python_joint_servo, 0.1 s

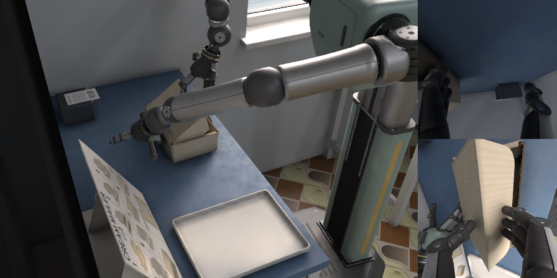R joints 107 52 -123 131 -58 -27 -27, 486 -217 949, 41 7 -91, -90 -15 -42, 45, tips 0 -30 144, 23 33 147, 0 33 146, -23 33 146. L joints 83 -3 -127 49 -11 20 -10, 691 -166 863, 22 -65 -73, 97 15 16, 126, tips 0 76 145, 23 -74 146, 0 -74 147, -23 -73 147. Torso joints 775. Base. Camera 828 1048 1820, -24 -74 -62, -96 29 1
right.servo_j([1.872, 0.915, -2.144, 2.293, -1.007, -0.468, -0.479])
right.gripper.move(0.045)
right.move_thumb(0.000, -0.030, 0.144)
right.move_index(0.023, 0.033, 0.147)
right.move_middle(0.000, 0.033, 0.146)
right.move_ring(-0.023, 0.033, 0.146)
left.servo_j([1.441, -0.059, -2.210, 0.852, -0.195, 0.342, -0.180])
left.gripper.move(0.126)
left.move_thumb(0.000, 0.076, 0.145)
left.move_index(0.023, -0.074, 0.146)
left.move_middle(0.000, -0.074, 0.147)
left.move_ring(-0.023, -0.073, 0.147)
torso.move(0.775)
base.move(0.000, 0.000, 0.000)

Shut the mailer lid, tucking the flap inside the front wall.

right.servo_j([1.804, 0.961, -2.172, 2.344, -0.915, -0.656, -0.542])
right.gripper.move(0.041)
right.move_thumb(0.000, -0.027, 0.144)
right.move_index(0.023, 0.029, 0.147)
right.move_middle(0.000, 0.029, 0.146)
right.move_ring(-0.023, 0.029, 0.146)
left.servo_j([1.442, -0.058, -2.211, 0.857, -0.195, 0.340, -0.182])
left.move_thumb(0.000, 0.075, 0.145)
left.move_middle(0.000, -0.073, 0.147)
left.move_ring(-0.023, -0.080, 0.144)
